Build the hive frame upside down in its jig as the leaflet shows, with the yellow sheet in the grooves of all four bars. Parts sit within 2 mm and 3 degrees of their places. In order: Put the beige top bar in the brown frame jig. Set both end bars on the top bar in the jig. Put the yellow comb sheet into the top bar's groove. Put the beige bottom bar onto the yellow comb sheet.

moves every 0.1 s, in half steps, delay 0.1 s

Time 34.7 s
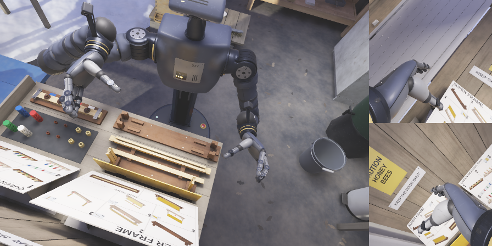C562 R456609322553509415415510448096t515488623i521606624m504606625r487607622l472604602e394655390 L561655299431493428432539562096t515512623i521394624m504394625r487393622l472396602e612732385

hold
B496500497
B485500490
B470501481
B456501472
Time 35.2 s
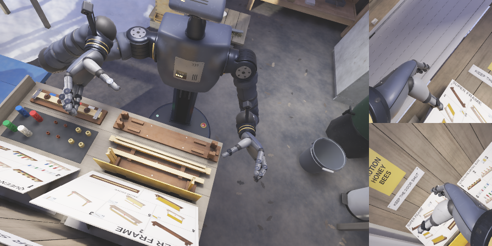C562 R454610329550510414414511451096t515488623i521606624m504606625r487607622l472604602e394655400 L558656302429494430434539564096t515512623i521394624m504394625r487393622l472396602e611732389

R499494517 B446502466
L501496508 B441502463
B441502462
B445502466
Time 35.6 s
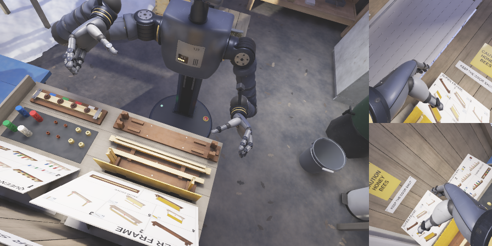C562 R448609363541509409409510460096t515488623i521606624m504606625r487607622l472604602e397655438 L550655325422493438441539570096t515512623i521394624m504394625r487393622l472396602e611732403

B453501470
B465501479
B480500487
hold
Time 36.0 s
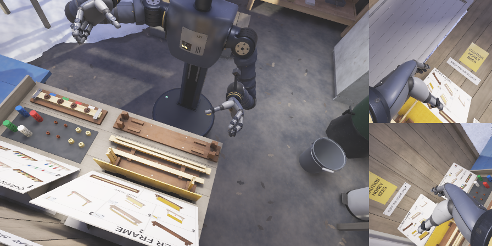C562 R447608385534509406406510467096t515488623i521606624m504606625r487607622l472604602e400655462 L545655340418493443446540574096t515512623i521394624m504394625r487393622l472396602e612732413

R498504488
hold
hold
hold
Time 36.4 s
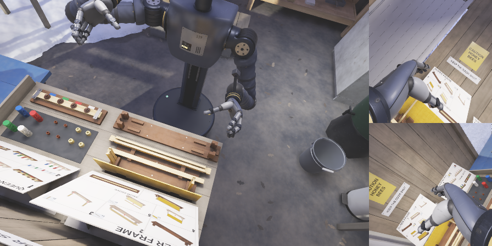C562 R447609383534509407406511467096t515488623i521606624m504606625r487607622l472604602e400655462 L545656338418493443446539574096t515512623i521394624m504394625r487393622l472396602e612732413

hold
hold
hold
hold
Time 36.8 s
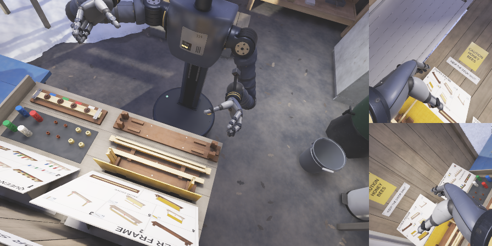C562 R447609383534509407406510467096t515488623i521606624m504606625r487607622l472604602e400655462 L545655338418493443446539574096t515512623i521394624m504394625r487393622l472396602e612732413

hold
hold
Li501500500r500507501l500501500
Li502500500m501500500r500533498l502518507
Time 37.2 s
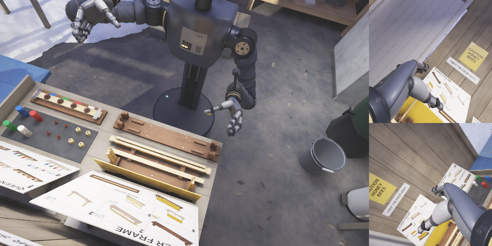C562 R447609383534509407406510467096t515488623i521606624m504606625r487607622l472604602e400655462 L545655339418493443446539574096t515512623i521394624m504394625r487395622l472396602e612732413

Lm502500500r502561474l505549500
Li502500500r502554453l507562474
Lr504529452l505543454
Ll503514462
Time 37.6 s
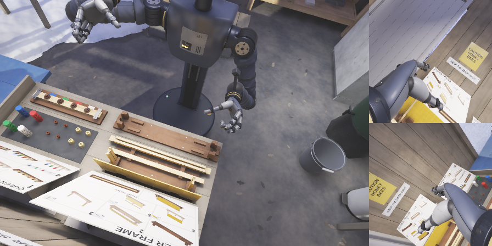C562 R447609383534509407406510467096t515488623i521606624m504606625r487607622l472604602e400655462 L545655339418493443446539574096t515512623i524395624m506394625r490459578l478461580e612732413

Lr500501492l501500481
Lr500500495l501499493
hold
Ri501500500r500494501l500499500 Lr500500498
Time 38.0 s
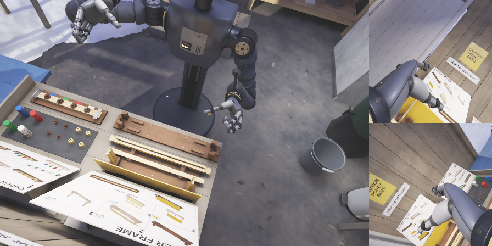C562 R447609383534509407406510467096t515488623i521606624m504606625r487607622l472604602e400655462 L545655339418493443446539574096t515512623i524395624m506394625r490460567l479461560e612732413

Ri502500500m501500500r500467498l502482507 Lr500500499
Rm502500500r502439474l505451500
Rm502500500r502446453l507438474
Ri501500500r504471452l505457454
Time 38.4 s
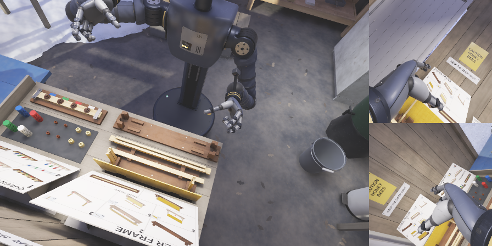C562 R447609383534509407406510467096t515488623i523606624m506606625r489546596l475553601e400655462 L545655339418493443446539574096t515512623i524395624m506394625r490460566l479461560e612732413

Rr502493474l503486462
Rr500499492l501500481
Rr500500495l501501493
hold
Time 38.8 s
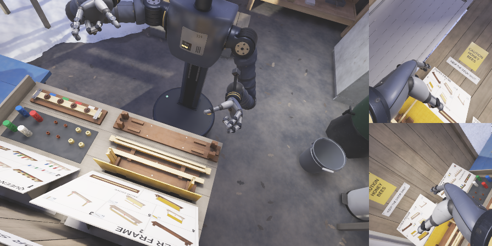C562 R447609383534509407406510467096t515488623i524605624m506606625r490540570l479539561e400655462 L545655339418493443446539574096t515512623i524395624m506394625r490460566l479461560e612732413

R504502498502498499500r500500498
R508504498503494496500r500500499
R515508494503490492500
R521512493503488489500e497504504
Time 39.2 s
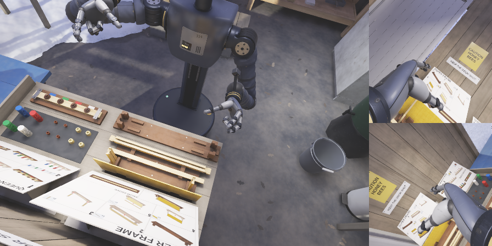C562 R449610383538509408408514463096t515488623i524605624m506606625r490540567l479539560e400656461 L545655339418493443446539574096t515512623i524395624m506394625r490460566l479461560e612732413

R528516492504484487500e501502502
R535518493507480483500e499504503
R542518494509474477500e499506503
R547520496510472472500e500508500
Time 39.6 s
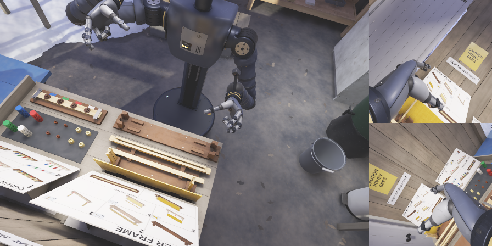C562 R457613381552508415417527451096t515488623i524605624m506606625r490540567l479539560e400656462 L545655339418493443446539574096t515512623i524395624m506394625r490460566l479461560e612732413

R551520498512470467500e499508503
R557520502515466463500e499510503
R560518507516464458500e499514503
R564512514518464452500e499514503
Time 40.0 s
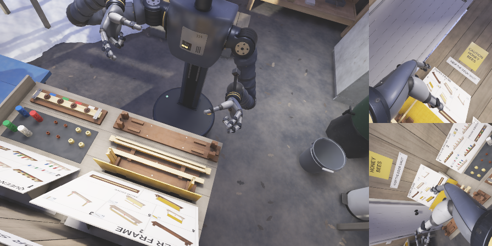C562 R469617382572498430441552438096t515488623i524605624m506606625r490540567l479539560e400659462 L545655339418493443446539574096t515512623i524395624m506394625r490460566l479461560e612732413

R564504519521464446500e498512501
R562496524525462440500e499512503
R558486529528462436500e497512506
R549476533529462431500e499512507
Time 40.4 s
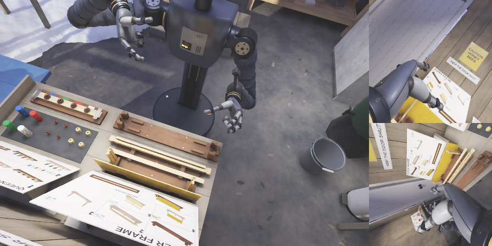C562 R483616387582475449487579440096t515488623i524605624m506606625r490540567l479539560e400661462 L545655339418493443446539574096t515512623i524395624m506394625r490460566l479461560e612732413

R540466533534464426500e501516502
R527456531538464422500e501518502
R514448527542466417500e500516504
R499442519546468415500e501518502
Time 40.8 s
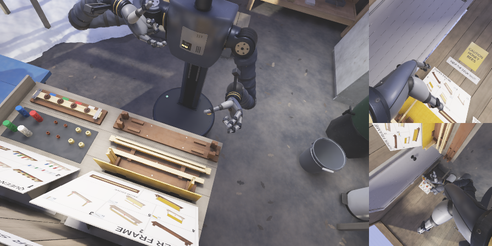C562 R489606394570443457548582468096t515488623i524605624m506606625r490540567l479539560e400664463 L545655339418493443446539574096t515512623i524395624m506394625r490460566l479461560e612732413

R482440509551470412500e501520502
R465440498554470409500e502518504
R450444486556472408500e500522504
R438454472558474409500e501522502
